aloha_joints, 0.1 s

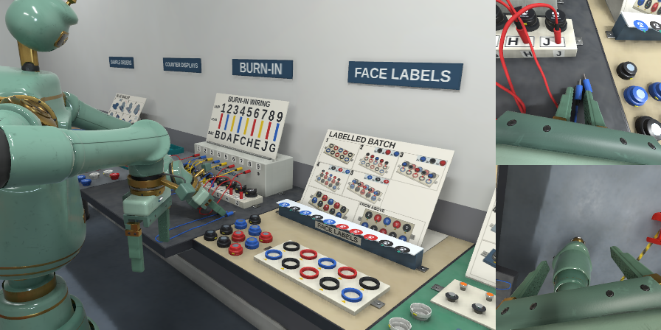R joints 60 98 -59 143 -122 98 -132, 284 -369 157, -1 0 -100, -54 -84 0, 110. L joints 69 26 -94 99 40 -88 116, 564 93 17, 71 3 -70, 3 -100 0, 20. Torso joints 305. Base. Camera 206 -1095 528, 34 90 -28, 93 -36 -1
[1.201, 0.456, -1.639, 1.722, 0.691, -1.528, 2.025, 0.18, 1.044, 1.717, -1.024, 2.488, -2.128, 1.714, -2.300, 1.00, 0.305, 0.000, 0.000, 0.000]

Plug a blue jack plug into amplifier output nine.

[1.203, 0.449, -1.636, 1.698, 0.691, -1.511, 2.013, 0.18, 1.044, 1.714, -1.024, 2.486, -2.129, 1.716, -2.300, 1.00, 0.305, 0.000, 0.000, 0.000]
